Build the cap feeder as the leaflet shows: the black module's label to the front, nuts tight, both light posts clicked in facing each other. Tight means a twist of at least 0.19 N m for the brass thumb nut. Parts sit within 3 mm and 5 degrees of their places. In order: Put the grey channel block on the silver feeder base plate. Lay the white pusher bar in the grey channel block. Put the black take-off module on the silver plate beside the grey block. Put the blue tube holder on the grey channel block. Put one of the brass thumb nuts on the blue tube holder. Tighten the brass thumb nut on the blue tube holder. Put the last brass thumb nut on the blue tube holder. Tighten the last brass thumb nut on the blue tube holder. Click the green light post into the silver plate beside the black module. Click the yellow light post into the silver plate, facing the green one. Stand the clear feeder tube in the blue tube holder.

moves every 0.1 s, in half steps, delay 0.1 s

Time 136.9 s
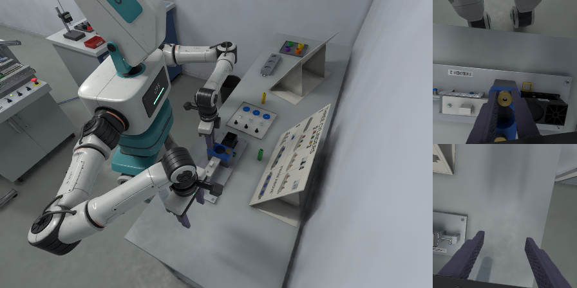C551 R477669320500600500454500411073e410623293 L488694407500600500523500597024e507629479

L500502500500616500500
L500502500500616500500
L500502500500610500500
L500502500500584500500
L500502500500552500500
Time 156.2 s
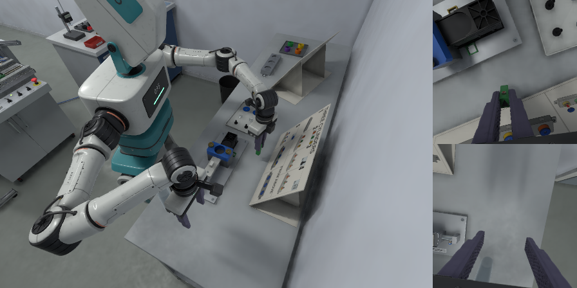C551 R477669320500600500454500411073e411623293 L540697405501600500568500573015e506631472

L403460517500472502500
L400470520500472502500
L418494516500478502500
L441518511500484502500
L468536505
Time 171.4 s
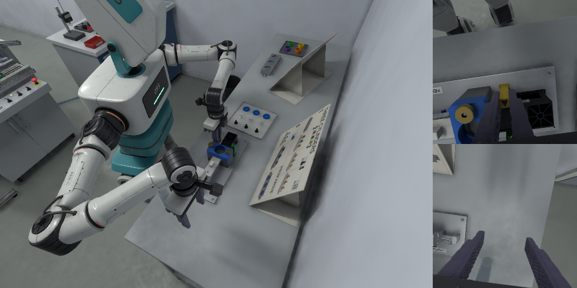C551 R477669320500600500454500411073e411623292 L494704419500600499546501589015e507634493

L498508502
hold
hold
L498506502
L498504502
L498502502
hold
L498500502
hold
L498498502
hold
hold
L498498502500500500514
L498498502500500500509
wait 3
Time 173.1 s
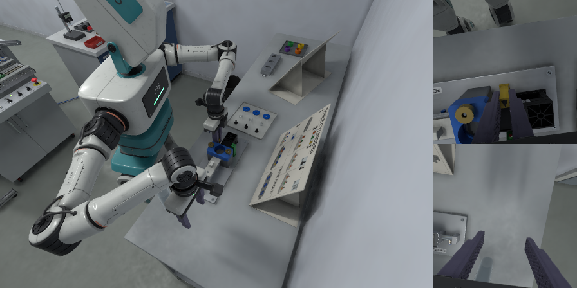C551 R477669320500600500454500411073e411623293 L494704419500600500546500589015e507634493

hold
hold
hold
Re500500500 L500478500e500480500
L500454500
L500436500
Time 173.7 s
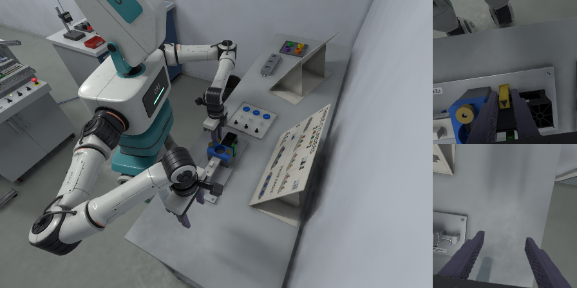C551 R477669320500600500454500411073e411623293 L494702419500600500546500589024e507633493

L500428500
L500436500
L500454500
L500476500
hold
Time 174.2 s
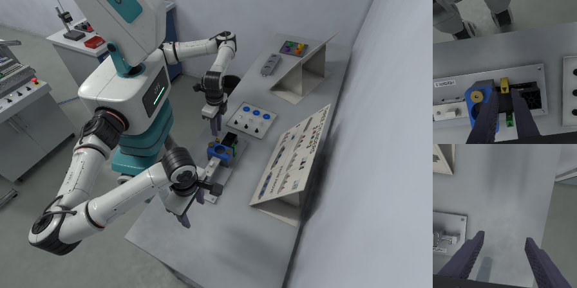C551 R477669320500600500454500411073e411623292 L494686419500600499546500589024e507624493

hold
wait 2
B500500499
B498500492
B493500479
R498500498 L500498498 B489500465
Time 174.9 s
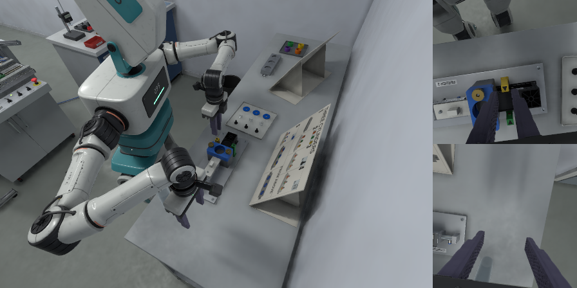C551 R476669320500600500453500412073e409623292 L494685419500600500547500588024e507623492

B485501452
R498500499 B481501441
R498500501 L500500500500502500500 B479501434
L497500499 B478501430
R497500499 B478502428
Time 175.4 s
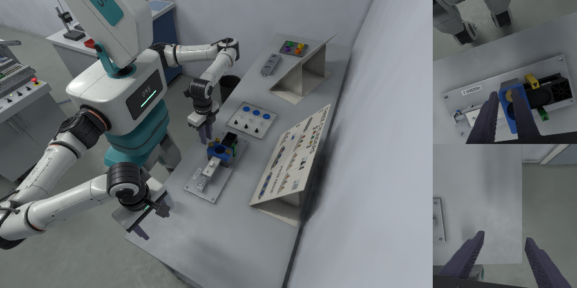C551 R445669310500600500437500422073e374623297 L481685404500600500563500578024e508623474

B478502430
B480501435
B483501444
R503500500 B486501455
B490500468
